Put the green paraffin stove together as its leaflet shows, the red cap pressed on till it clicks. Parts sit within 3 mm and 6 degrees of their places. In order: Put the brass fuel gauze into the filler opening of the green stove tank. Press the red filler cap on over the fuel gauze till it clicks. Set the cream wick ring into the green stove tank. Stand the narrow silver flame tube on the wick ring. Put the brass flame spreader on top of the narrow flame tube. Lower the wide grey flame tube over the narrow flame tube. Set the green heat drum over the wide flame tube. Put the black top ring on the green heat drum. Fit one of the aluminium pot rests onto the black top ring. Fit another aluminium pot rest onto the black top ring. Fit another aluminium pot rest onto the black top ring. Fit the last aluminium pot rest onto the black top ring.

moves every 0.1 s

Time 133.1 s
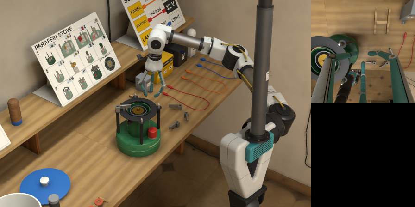C537 R509834720493600503587505549035t500476700i521512699m479512699e602780713

R538537537500482496500
R538538537500482496500
R537538537500482497500
R537538536500483497500
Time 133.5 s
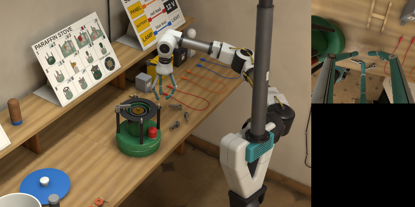C537 R521846732496600502576502565035t500476700i521512699m479512699e613787717

R538538536500484498500
R538537536500485498500
R538537535499486498500
R534533531499488498500
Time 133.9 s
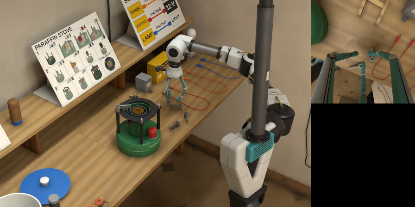C537 R536862746499600501560500580035t500476700i521512699m479512699e622793719

R529528527500491499500
R521521519500494499500
R513515511
R506510505
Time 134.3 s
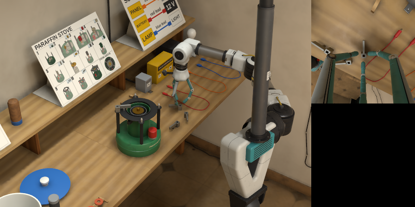C537 R544870754500600500553500585035t500476700i521512699m479512699e627797719

hold
hold
hold
hold
R501505498501499500500e501500501
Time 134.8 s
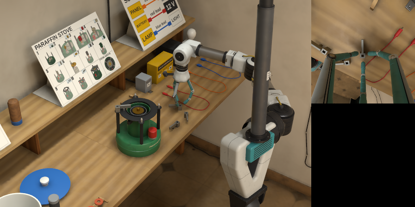C537 R545872755500600500553500585035t500476700i521512699m479512699e627798719

R503511498
R503516498500499500500
R501516498
R500511498
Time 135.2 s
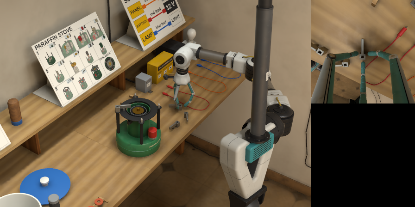C537 R546877755500600500552500585035t500476700i521512699m479512699e628799719

R500506498
hold
Rt500503500i499499501m502499500
Rt500506500i497498501m504497500
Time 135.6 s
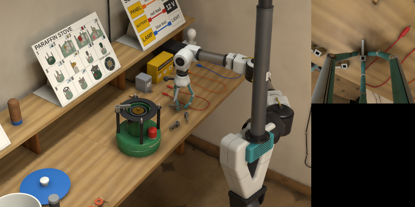C537 R546879755500600500552500585034t500477700i520512699m480512699e628800719

Ri496498500
Rt500506500i495497500m504498500
Rt500506500i495497500m504498500
Rt500506500i496497500m504498500
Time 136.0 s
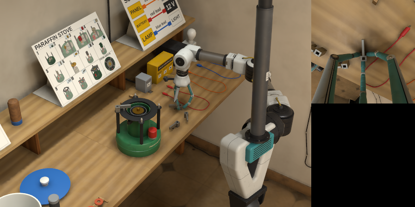C537 R546879755500600500552500585023t500483700i516510700m484509699e628800719

Rt500500499i500499499m504498500
Rt500503499i497498499m501499500
Rt500507498i491494497m505497498
Rt500512497i486492496m510494496
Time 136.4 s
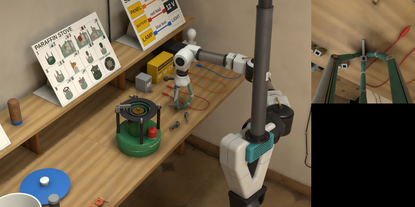C537 R546879755500600500552500585020t500485700i515510700m487508700e628800719

R500497499t500513496i484489494m513492495
R500489499
R500480499
R499477498m512494495
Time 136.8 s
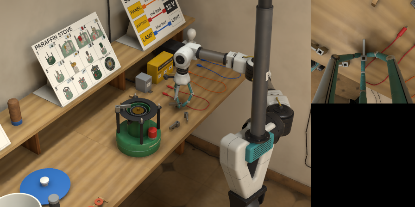C537 R546875755500600500552500585017t500486700i514510700m488507699e628799719

R500480498i486488494
R500487498
hold
hold
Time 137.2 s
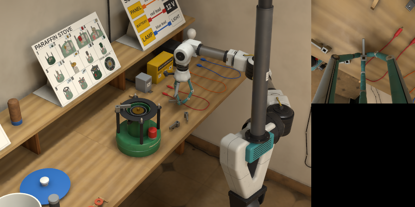C537 R546871755500600500552500585017t500486700i515510700m489507698e628797720

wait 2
R496493491500501500500
R491486483501504500500
R485476472501508501500i486488494m511495496
R481470464501511501500
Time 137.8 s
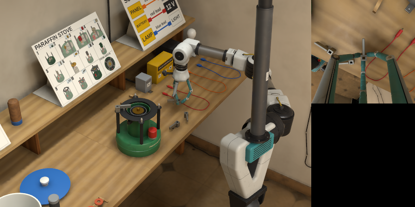C537 R544869752500600500554500584017t500486700i515510700m489507698e628795719

R477465458500515501500
R475463455500518501500
R474462454500520502500
R474460454501522502500
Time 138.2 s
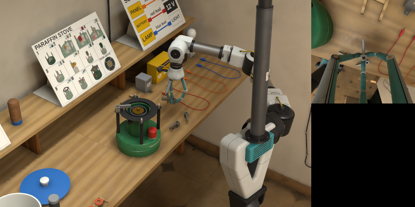C537 R535856736498600501571500570017t500486700i515509700m489507698e624790719

R475460454500523502500
R474460454500525502500
R474461455500526503500e479480494
R474461455500526503500
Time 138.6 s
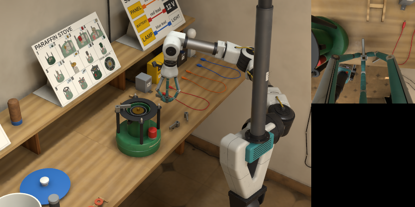C537 R527844722496600503587502550017t500486700i515509700m489507698e617784717

R474461455499526503500
R473461455499526503500i486487494m509495497
R472462454499526503500
R471465453500525503500
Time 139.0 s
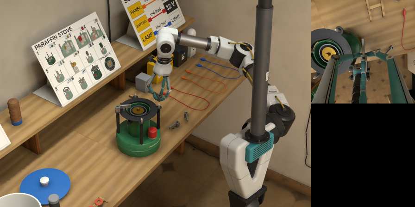C537 R516829705493600504598506516017t500486700i515509700m489507698e607776714

R471470449499524503500
R471475447499523503500
R473483444499522503500
R475489442499521503500
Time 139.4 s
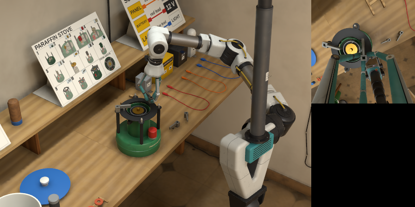C537 R507821690491599505599509491017t500486700i515509700m489507698e595769707

R477496442499518503500
R479500446499515503500
R484503455499511502500
R488504466499508501500t501512496i485488494m508495497e483496489
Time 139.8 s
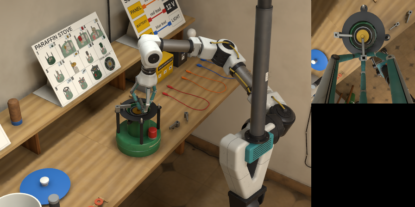C537 R499819671489599506595512470017t500486700i515509700m489507698e585767701

R494505480
R497506491
hold
hold
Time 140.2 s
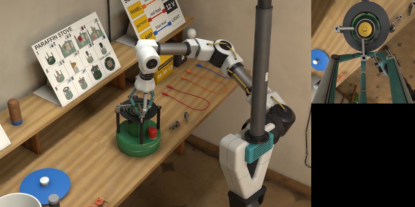C537 R496822664489599506593512465017t500486700i515509700m489507698e582767699

hold
hold
R500499497501502496500
R499501497502504492500
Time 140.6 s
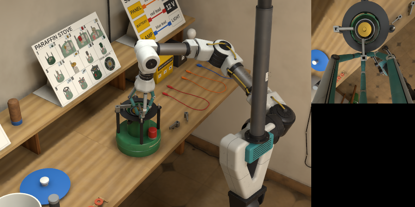C537 R497822664490599506593511465017t500486700i515509700m489507698e582766699

R499503496502504492500
R499506497
R500509499501501498500
R501511499
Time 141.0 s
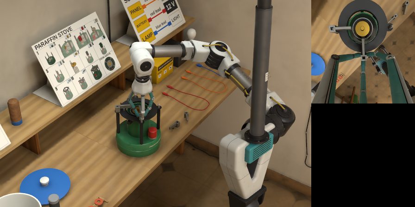C537 R497825664498600508592505461017t500486700i515509700m489507698e578766696

R500512498
R500511498
R500507499
hold
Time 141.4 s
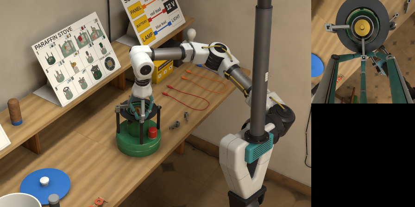C537 R497828664498600508592505461017t500486700i515509700m489507698e578768697

Rt501512496m507495498
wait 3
R500500498t501509497i489491495m506497498
Rt500503499i496497499m502499500
Rt500499500i501500500m499500500
Rt500499500i501501500m499501500
R500500499t500499500i501501500m498501500
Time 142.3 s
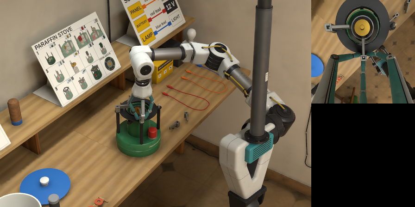C537 R497828664498600508592505461021t500484700i517510700m487508699e578768697

Rt500498500i502501500m498501500
Rt500493500i504502500m495503500
hold
Rt500497499i501500499
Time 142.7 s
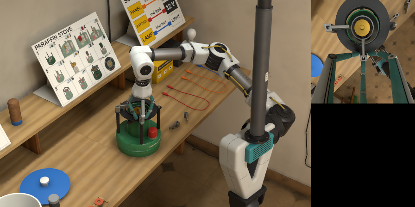C537 R497829664498600508592505461031t500478700i520512700m483510699e578769697

R500499498m498501500
R500497498i499499500
R500488498
R501478501
R509472512
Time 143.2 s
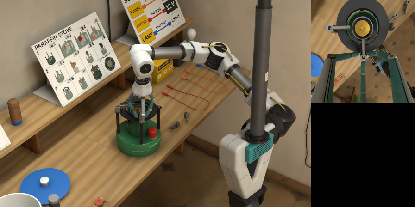C537 R497826664498600508592505462031t500478699i519511700m481511699e578767696

R519472526
R530479540500497501500
R536487548501493501500
R539499550502488501500
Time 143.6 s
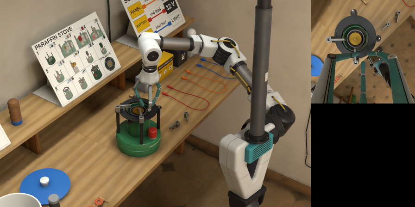C537 R505818676497600508593506465031t500478699i519511700m481511699e589765703

R540509549503485501500
R540521546503483502500
R539529544503481502500
R537536541504480502500
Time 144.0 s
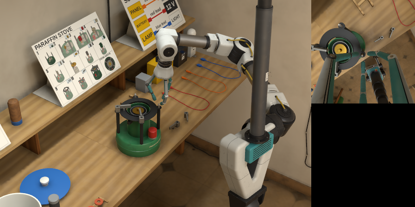C537 R517822692493599510598509481031t500478699i519511700m481511699e608771713

R535540539505479502500
R534542537505478502500
R534543537506477502500t500499501i501500500m499500501e555526510
R533543537506478502500
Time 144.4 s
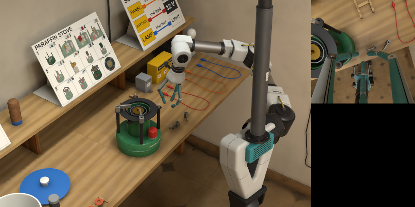C537 R531839708486598513599512511032t500478699i519511700m481511699e627781718

R533543538506478502500t500499500
R532543539506479502500
R531542540506480502500
R531541540506482501500
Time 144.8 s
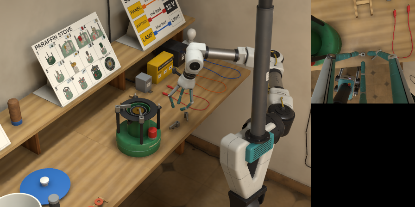C537 R542854722480597516592513537033t500477699i520511700m480511700e645790719

R530538540506484501500
R526533536505488501500
R521526530503491501500
R513519519502495500500
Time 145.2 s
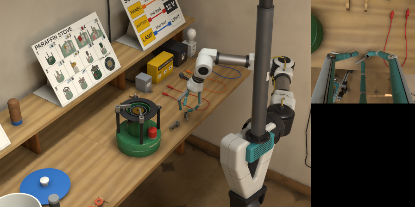C537 R551867736476596517584512552033t500477699i520511700m480511700e657796717

R507513510
R502507503501499500500
hold
hold
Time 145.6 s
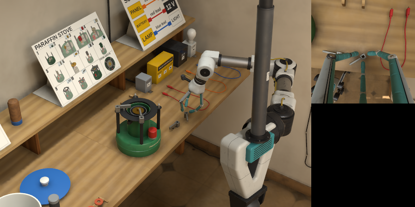C537 R553870739475595518583511555033t500477699i520511700m480511700e659798716

hold
R501504498
R502509499
R503514499e503502499
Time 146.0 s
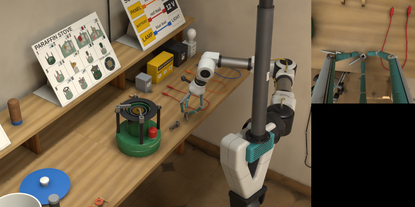C537 R553873739476595518583511555033t500477699i520511700m480511700e659798716

R502515499
R500515499
R500515498
R500511498
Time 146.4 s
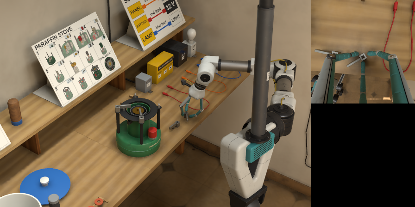C537 R554879739476595518583511554033t500477699i520511700m480511700e659799716

hold
hold
R500499499t500502500i497498499m503498499
Rt500504500i495497499m505497499
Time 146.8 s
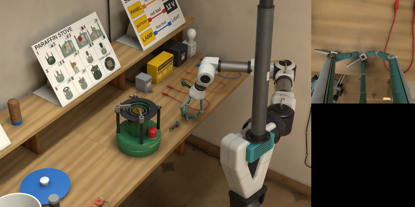C537 R554879739476595518583511554030t500478699i519510699m482510699e659800716

Rt500504500i495498500m505498500
Rt500504500i496498500m504498500
Rt500505500i496498500m504498500
Rt500499500i496498500m500499500
Rt500502499i498499499m502498499
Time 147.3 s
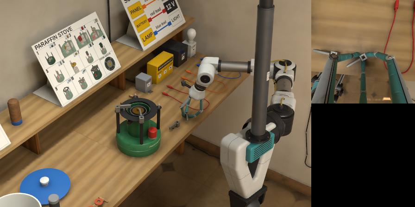C537 R554879739475595518583511554022t500482700i514508700m485509700e659800716

Rt500506498i494496497m508495497
Rt500511497i490494496m513493495
hold
R500497498t500507498i492496498m509494497
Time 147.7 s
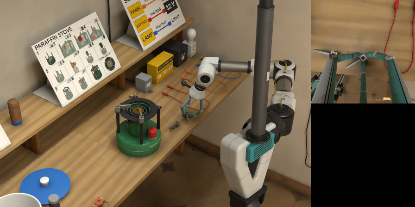C537 R554879739475595518583511554018t500483699i512507699m487509699e659800716

R500489498m508493497
R499480499
R499477499i494496498m508492497
R500480499
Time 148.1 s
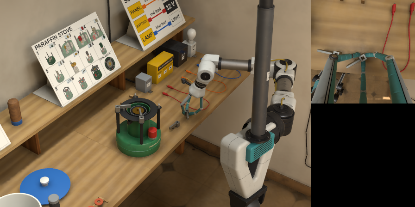C537 R554875739475595518583511555018t500483699i512507699m487508699e660798716

R500487498
hold
hold
hold
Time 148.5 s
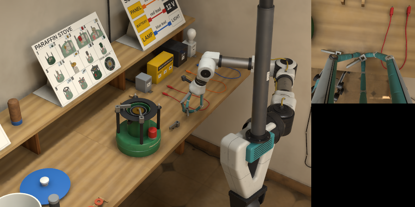C537 R554872739475595518583511554018t500483699i512507699m487508699e660797716

hold
R493492496
R484485492500499499500
R472474487
R463467483500498498500
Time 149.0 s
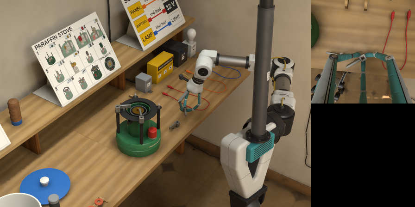C537 R549868737476596517583511555018t500483699i512507699m487508699e655796717

R458461480500498498500
R455458479500497497500e451481506
R454456478500497497500e449477503
R454455479500497496500m508491497
